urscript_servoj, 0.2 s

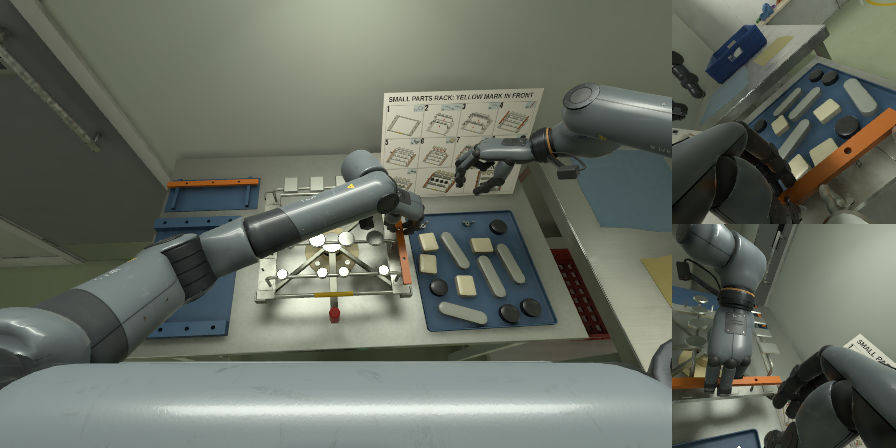R joints 59 86 -79 97 141 -43 -57, 520 -299 229, -14 22 -97, 58 81 10, 22, tips 17 27 124, 25 66 125, 6 66 124, -13 40 67. L joints 40 11 -61 84 55 -57 -27, 471 -158 120, 2 0 -100, -1 100 0, 13, tips 17 -31 123, 25 -61 124, 6 -61 124, -14 -43 57. Torso joints 869. Base. Head 0 60. Camera 117 0 753, 50 0 -87, 0 -100 0
servoj([1.0211, 1.5017, -1.3725, 1.6969, 2.4696, -0.7501, -0.9931]) # right
rq_move(196) # right
set_thumb([0.017, 0.027, 0.124]) # right
set_index([0.025, 0.066, 0.125]) # right
set_middle([0.006, 0.066, 0.124]) # right
set_ring([-0.013, 0.040, 0.067]) # right
servoj([0.6924, 0.1996, -1.0583, 1.4612, 0.9513, -0.9898, -0.4710]) # left
rq_move(220) # left
set_thumb([0.017, -0.031, 0.123]) # left
set_index([0.025, -0.061, 0.124]) # left
set_middle([0.006, -0.061, 0.124]) # left
set_ring([-0.014, -0.043, 0.057]) # left
set_torso([0.869])
set_base([0.000, 0.000, 0.0000])
set_head([-0.0017, 1.0458])

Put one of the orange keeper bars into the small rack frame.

rq_move(197) # right
set_thumb([0.017, 0.027, 0.123]) # right
set_middle([0.006, 0.066, 0.125]) # right
set_ring([-0.013, 0.040, 0.066]) # right
servoj([0.6894, 0.1948, -1.0620, 1.4479, 0.9510, -0.9807, -0.4786]) # left
rq_move(255) # left
set_thumb([0.017, -0.043, 0.119]) # left
set_index([0.024, -0.056, 0.123]) # left
set_middle([0.006, -0.055, 0.122]) # left
set_ring([-0.013, -0.043, 0.056]) # left
set_base([0.000, 0.000, -0.0004])
set_head([-0.0006, 1.0457])
